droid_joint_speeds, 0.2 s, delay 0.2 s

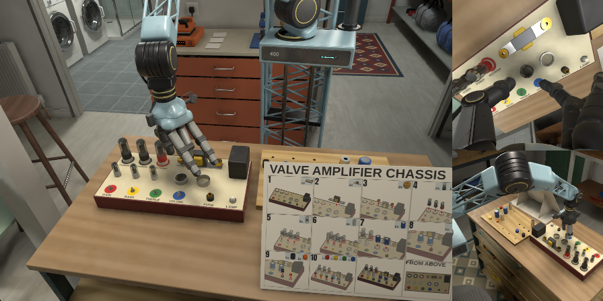R joints 50 52 47 95 -44 51 -51, 742 -230 157, 3 6 -100, 43 90 7, 48, tips 0 -36 176, 30 124 158, 0 35 178, -30 122 160. Torso joints 559. Base. Camera 1363 160 708, -74 -29 -61, -33 94 -5

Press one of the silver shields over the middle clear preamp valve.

[-0.23, -0.16, 0.03, 0.29, 0.00, -0.14, 0.40, 0.68, 0.000, 0.000, 0.000, 0.000, 0.000, 0.000, 0.000, 0.000, 0.000, 0.000, 0.008, -0.003, -0.004, 0.000, 0.000, 0.00]
